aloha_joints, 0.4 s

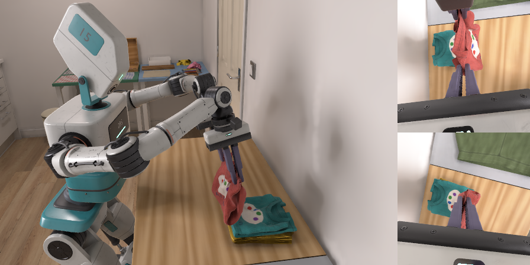R joints 111 31 -89 75 -90 101 114, 580 -220 253, 24 -12 -96, -92 -33 -19, 9. L joints 108 2 -81 68 -87 87 -3, 539 -89 252, 28 -23 -93, -92 -36 -18, 8. Torso joints 268. Base. Camera 548 -1035 795, -9 90 -43, 100 9 -2
[1.877, 0.038, -1.410, 1.182, -1.519, 1.511, -0.049, 0.06, 1.943, 0.543, -1.549, 1.315, -1.575, 1.766, 1.993, 0.07, 0.268, 0.000, 0.000, 0.000]

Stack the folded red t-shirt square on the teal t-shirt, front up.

[1.865, -0.008, -1.409, 1.054, -1.522, 1.495, -0.209, 0.04, 1.938, 0.534, -1.560, 1.264, -1.598, 1.755, 2.019, 0.04, 0.268, 0.000, 0.000, 0.000]
